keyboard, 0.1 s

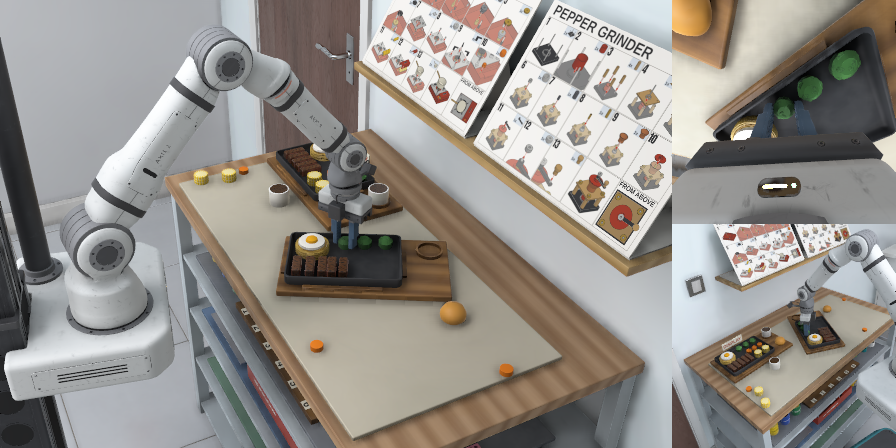R 23 1064 1533, 0 100 0, 84 0 -54, 30. Base. Camera 1968, 0 55 83, 100 0 0

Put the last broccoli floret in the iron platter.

> z15
